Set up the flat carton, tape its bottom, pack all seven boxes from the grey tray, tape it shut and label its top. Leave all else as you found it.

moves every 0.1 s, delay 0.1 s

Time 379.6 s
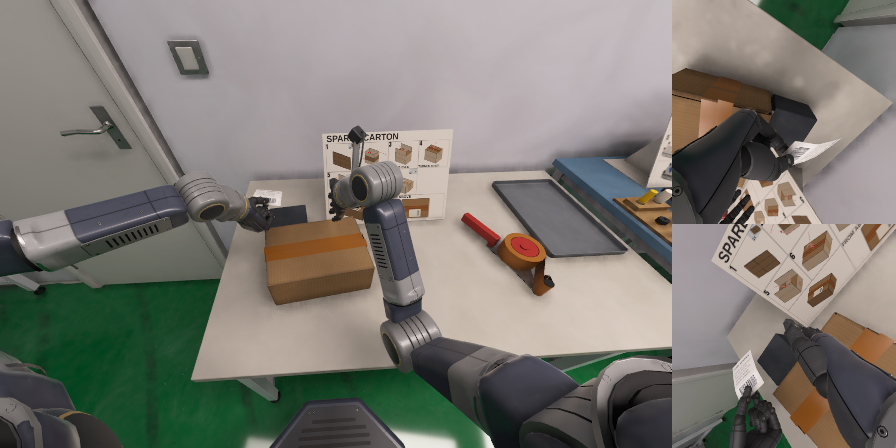C547 R482595362410536525544568559027t555604574i526639602m505653602r483642601l460623585e535618285 L452607370531526591508403525000t516457624i517446624m507455563r490457556l478458551e385553280 E497547

hold
hold
Ri500499500
Ri501503496
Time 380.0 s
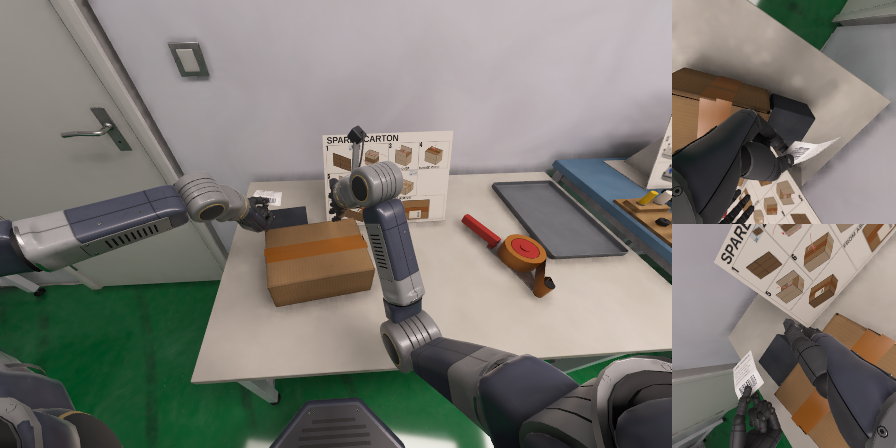C547 R482595362410536525544567560028t555604574i526641600m505653602r483642601l460623585e535619288 L452607371531526592508403524000t516457624i517446624m507455563r490457556l478458551e385553282 E497547

hold
hold
Ri500503496
Ri500499500
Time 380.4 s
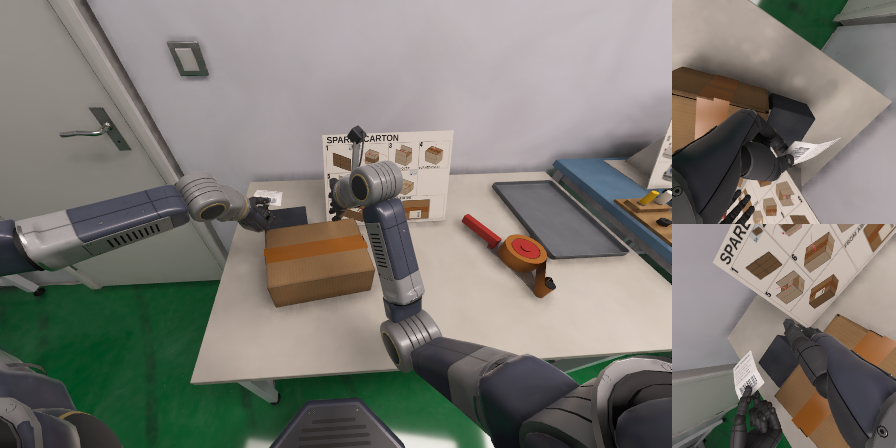C547 R482595363410536525544568559028t555604574i527641600m505653602r483642601l460623585e535618287 L452607371531526591508403525000t516457624i517446624m507455563r490457556l478458551e385554282 E497547

Ri500503496 Lt502493497
R501500499500499500500
R504500499500494496500
R508501498500488492500
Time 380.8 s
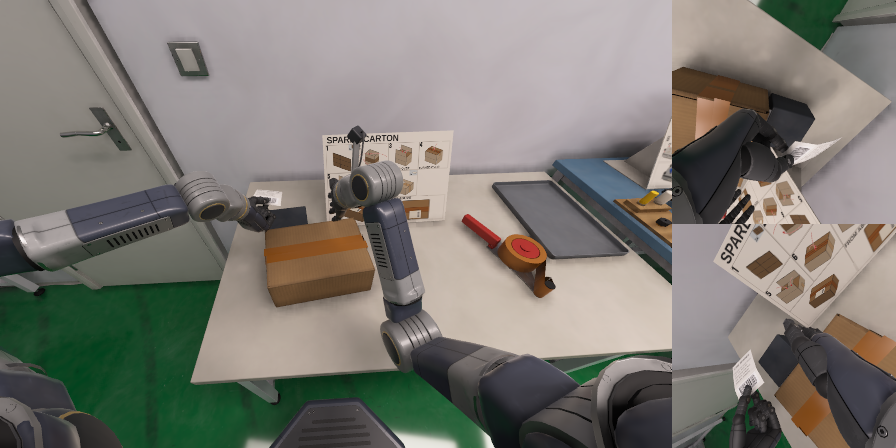C547 R482595362410537524543567560028t555604574i526641601m505653602r483642601l460623585e535618287 L452607371531526591508403525000t515458623i517447624m507455563r490457556l478458551e385553282 E497547

R510501497500485490500i500499500
R510501497500484490500
R510502497500484490500i500503496
R509502497500484490500
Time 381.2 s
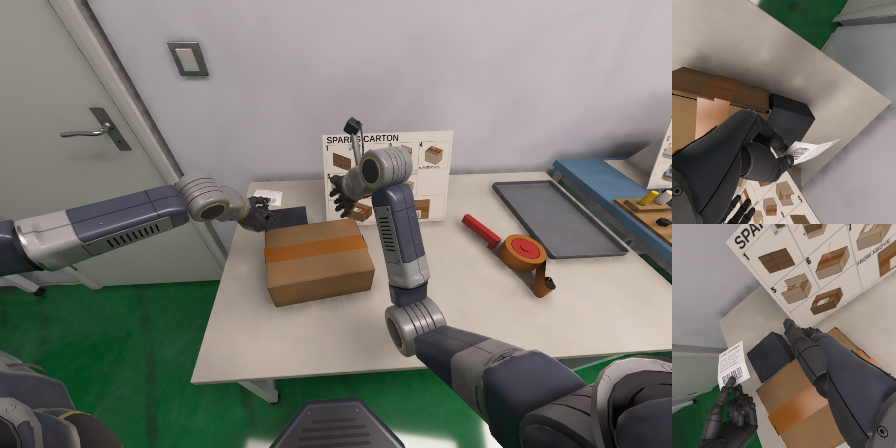C547 R486596361413550504538561569027t555604574i526638604m505653602r483642601l460623585e537615292 L452607371531526591508403525000t515458623i517447624m507455563r490457556l478458551e385553282 E497547

R509501497500485490500
R508502496500485490500
R508502496500484490500
R508502497500484490500
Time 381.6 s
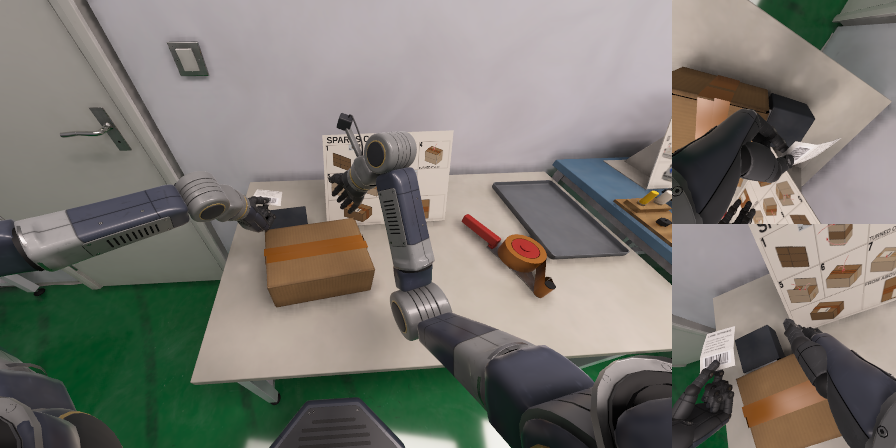C547 R489598359423562484530556577028t555604574i526640601m505653602r483642601l460623585e540611297 L452607371531526591508403525000t515458623i517447624m507455563r490457556l478458551e385553282 E497547

R509502497500484489500
R508502496500485490500
R508502496500485490500
R508502496500484490500
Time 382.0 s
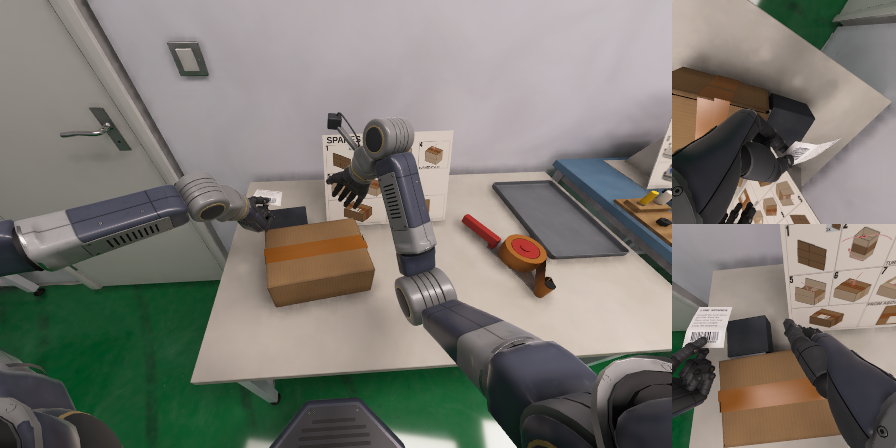C547 R493600357440573468519553583028t555604574i526640601m505653602r483642601l460623585e542606302 L452607371531526591508403525000t515458623i517447624m507455563r490457556l478458551e385553282 E497547

R508502496500484490500
R507502496500485490500e511487511
R507502496500485490500e519484512
R508503496500484490500e520483512
